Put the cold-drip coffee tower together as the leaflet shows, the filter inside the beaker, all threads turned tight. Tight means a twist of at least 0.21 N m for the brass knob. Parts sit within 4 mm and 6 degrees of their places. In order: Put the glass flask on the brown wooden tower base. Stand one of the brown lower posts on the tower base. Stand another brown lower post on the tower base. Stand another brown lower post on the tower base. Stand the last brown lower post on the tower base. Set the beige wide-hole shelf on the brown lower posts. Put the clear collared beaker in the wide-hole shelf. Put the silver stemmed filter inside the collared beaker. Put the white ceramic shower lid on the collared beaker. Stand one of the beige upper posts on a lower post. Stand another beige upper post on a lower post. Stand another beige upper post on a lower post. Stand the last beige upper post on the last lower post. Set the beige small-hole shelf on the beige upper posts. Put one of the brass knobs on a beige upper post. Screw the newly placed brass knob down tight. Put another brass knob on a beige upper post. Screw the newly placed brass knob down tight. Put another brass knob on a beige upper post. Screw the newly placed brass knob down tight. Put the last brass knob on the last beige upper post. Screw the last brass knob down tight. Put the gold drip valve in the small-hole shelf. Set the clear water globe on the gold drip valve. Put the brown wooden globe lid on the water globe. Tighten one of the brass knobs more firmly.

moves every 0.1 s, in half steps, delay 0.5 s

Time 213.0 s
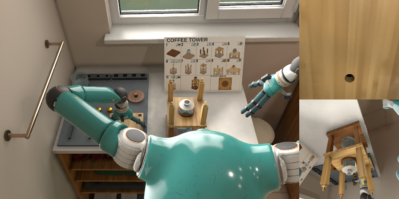C547 R588711444449584519465500406126t500425646i512574647m488574647e674688390 L459788469501600500600499499126t500593634i512407634m488407635e413688427

L500492500
L500492500
L500494500t500475511m500522510
hold
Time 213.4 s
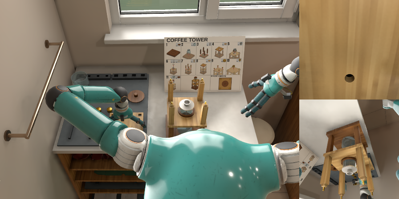C547 R588711444449584519465500406126t500425646i512574647m488574647e674688390 L459787469501600500600499499126t500593634i512407634m488407635e413687427

hold
L501486498
L501472498
L503462499498500499500
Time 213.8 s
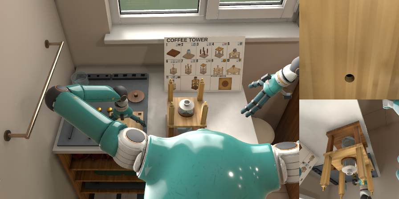C547 R588711444449584519465500406126t500425646i512574647m488574647e674688390 L459786469501600500600499499126t500593634i512407634m488407635e413687426

L504460500
L508456502499502497500
L512456500
L514454499498502499500
